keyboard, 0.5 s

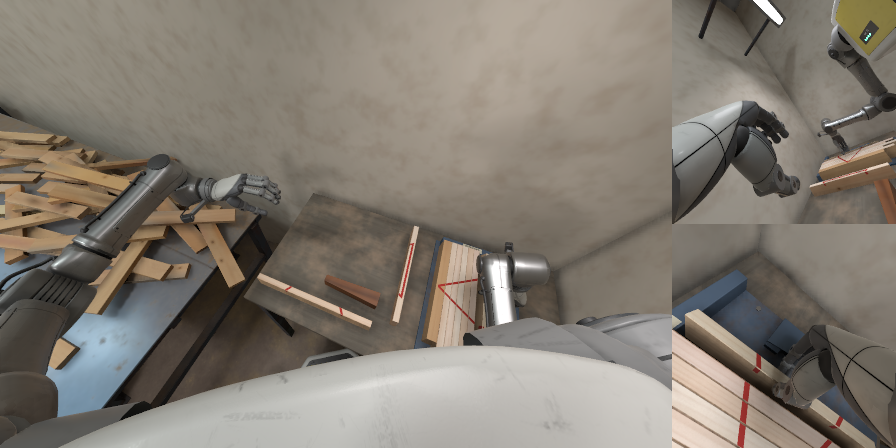R 509 750 245, -34 93 14, 88 36 -32, 14, tips 16 34 134, 20 64 135, 6 64 135, -12 63 131. L -189 481 405, 79 60 -7, -60 80 -1, 63, tips 12 -11 134, 25 -90 135, 6 -90 136, -11 -90 131. Base. Head -10 54. Camera 804, 0 81 58, 100 0 0

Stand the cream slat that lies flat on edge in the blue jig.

R> z4 thumb 3 -42 20 index -2 27 11 middle 0 11 4 ring -1 9 2 L> x1
